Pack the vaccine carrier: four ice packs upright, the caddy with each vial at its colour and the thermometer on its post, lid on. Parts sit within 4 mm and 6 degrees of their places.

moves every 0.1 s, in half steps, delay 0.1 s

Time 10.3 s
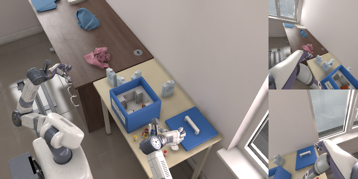C551 R547800429504566575600500496096t515488623i521606624m504606625r487607622l472604602e541794318 L408790517579560511521490403096t515512623i521394624m504394625r487393622l472396602e337831469

hold
B500504500
B500515500
B500530500
B501544500
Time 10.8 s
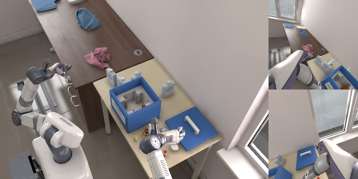C551 R546800431503566575600500496096t515488623i521606624m504606625r487607622l472604602e540794319 L407789519579560512521491403096t515512623i521394624m504394625r487393622l472396602e336831471

B501555501
B501562501
B501563501
B501560500
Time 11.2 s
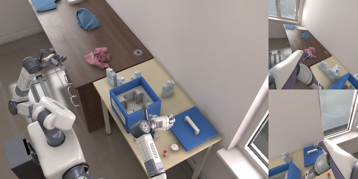C551 R534800453503566575600500496096t515488623i521606624m504606625r487607622l472604602e530794338 L395790541579560512522490403096t515512623i521394624m504394625r487393622l472396602e326831489

B501554500
B501544500
B500530500
B500515500
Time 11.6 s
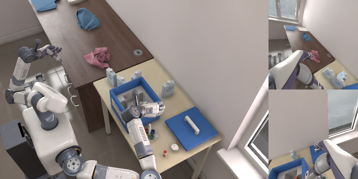C551 R523800473504567575600499496096t515488623i521606624m504606625r487607622l472604602e517794361 L384791561579560511521490403096t515512623i521394624m504394625r487393622l472396602e314831512

hold
hold
hold
hold
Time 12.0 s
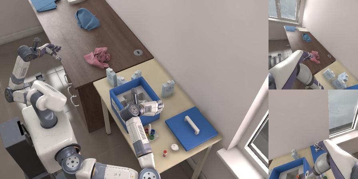C551 R523800472503566575600500496096t515488623i521606624m504606625r487607622l472604602e517794361 L384790560579560512521491403096t515512623i521394624m504394625r487393622l472396602e313831513

hold
hold
hold
hold
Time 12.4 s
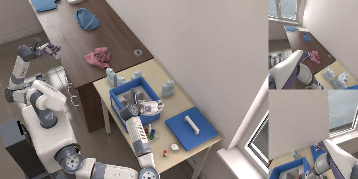C551 R523800473503566575600500496096t515488623i521606624m504606625r487607622l472604602e517794361 L384790561579560512521490403096t515512623i521394624m504394625r487393622l472396602e313831513

Lm500503500
Li498500500m500520498r500513502l500503502
Li496500500m500547483r501546492l502524507
Li495500500m502555459r502561468l506556494
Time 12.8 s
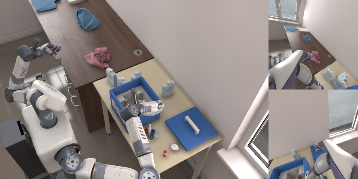C551 R523800473503566575600500496096t515488623i521606624m504606625r487607622l472604602e517794361 L384790561579560512521490403090t515512623i519394624m504418622r488412623l472403606e313831513

Lm502538454r502549450l507560465
Li498500500m502515468r502521458l504537454
Lr501504479l501508467
Ll500499486
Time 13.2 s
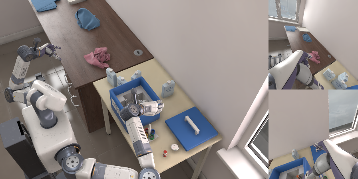C551 R523800473503566575600500496096t515488623i521606624m504606625r487607622l472604602e517794361 L384790561579560512521490403071t515512623i516395624m506456576r490461573l478462568e313831513

Lm500500499r500499495l501499494
Le512508509
Lr500500498e528518524
Lr500500499e538524534
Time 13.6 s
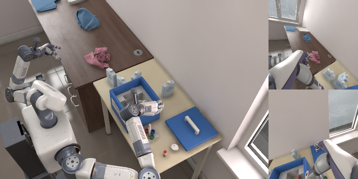C551 R523800473503566575600500496096t515488623i521606624m504606625r487607622l472604602e517794361 L384790561579560512522490403072t515512623i515394624m506456575r490460567l479461559e314832513

Le542524536
Le542520533
Le542518533
Le544516532
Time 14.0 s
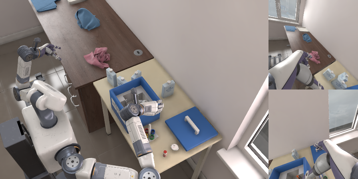C551 R523800473503566575600500496096t515488623i521606624m504606625r487607622l472604602e517794361 L384790561579560512521490403072t515512623i515394624m506456575r490460567l479461559e322837520

L505502504500502500500t500492502i500507502e539512528
L521506512501510502500t500488501i500511501e525508516
L540514520500520503500t500488501i500512501
L555526526500528503500t500489500i500512500
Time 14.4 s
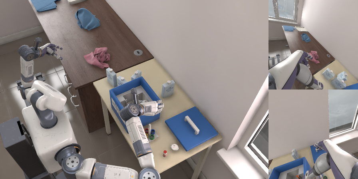C551 R523800473503566575600500496096t515488623i521606624m504606625r487607622l472604602e517794362 L388791563579561506515491402055t515501625i516406625m506456575r490460567l479461559e330839525

L563536530502534503500t500489500i500512500
L564540532504538502500t500489500i500512500
L564540532504538502500t500489500i500512500
L561540531502538503500t500490500i500505500
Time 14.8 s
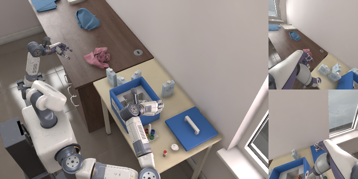C551 R523800473503566575600500496096t515488623i521606624m504606625r487607622l472604602e517794362 L401799568577562487490492401034t515488625i516421625m506456575r490460567l479461559e332842525

L560538530502538503500t500498500i500504500
L557538529504538502500t500498500
L557538529503538500500t500501500
L556538528503538500500t500493499i500508499m500500498r500500498l500500499
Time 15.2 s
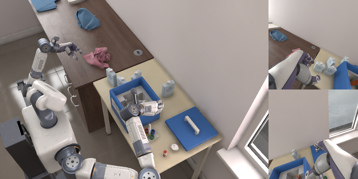C551 R523800473503566575600500496096t515488623i521606624m504606625r487607622l472604602e517794362 L412807573569564468463493407028t515484625i516424626m506456575r490460567l479461559e334840528

L556538528504538502500t500499500i500501500m500500499r500500499l500500501
L555538526506538501500t500499500l500500501
L556536525504538499500m500500501
L556538525504538499500
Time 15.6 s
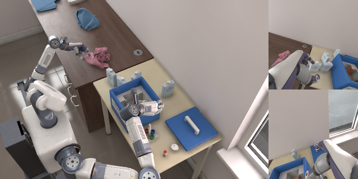C551 R523800473503566575600500496096t515488623i521606624m504606625r487607622l472604602e517794362 L422814578559566454442495419025t515482624i516426625m506457573r490460566l479461560e336836533

L558540527504538502500
L558540527504538502500
L559540525504536499500
L558540524504536499500
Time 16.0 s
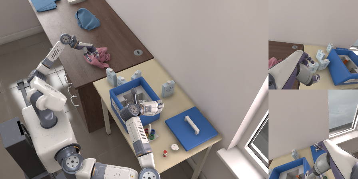C551 R523800473503566575600500496096t515488623i521606624m504606625r487607622l472604602e517794362 L433822582544568441422496438026t515482625i516425625m506457574r490460566l479461560e342828541

L555542523504536499500
L556542525504534499500
L559546525504534499500
L562548523504534499500
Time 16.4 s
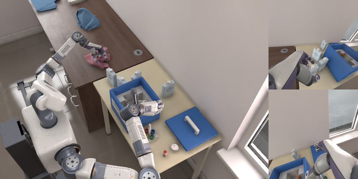C551 R523800473504566575600500496096t515488623i521606624m504606625r487607622l472604602e517794362 L445832588526569433407498462026t515482625i516425625m506457574r490460566l479461560e362823551

L563550520504534499500e623484517
L550544513504526499500e596480511
L532538506504518499500
L513524500502508499500
